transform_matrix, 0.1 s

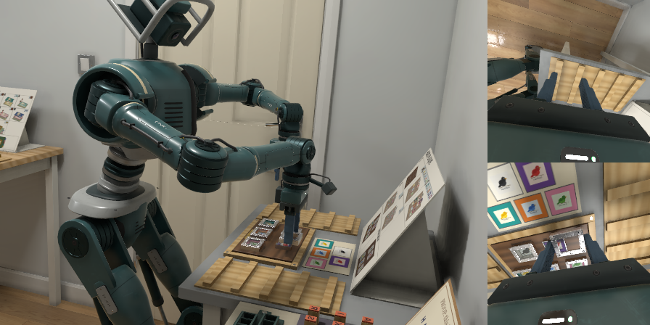R 459 -75 863, 0 0 -100, 0 -100 0, 56. L 359 296 906, 0 1 -100, 100 1 0, 43. Base. Camera 648 -1158 1282, -28 93 -22, 95 30 6
right matrix: 1.000 -0.004 -0.001 0.459 -0.004 -1.000 -0.001 -0.075 -0.001 0.001 -1.000 0.863; gripper: 0.056
left matrix: -0.006 1.000 0.001 0.359 1.000 0.006 0.008 0.296 0.008 0.001 -1.000 0.906; gripper: 0.043
base: 0.000 0.000 0.000

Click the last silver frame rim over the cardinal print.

right matrix: 1.000 -0.003 -0.002 0.442 -0.003 -1.000 0.001 -0.045 -0.002 -0.001 -1.000 0.863; gripper: 0.047
left matrix: -0.007 1.000 0.002 0.358 1.000 0.007 0.006 0.296 0.006 0.002 -1.000 0.906
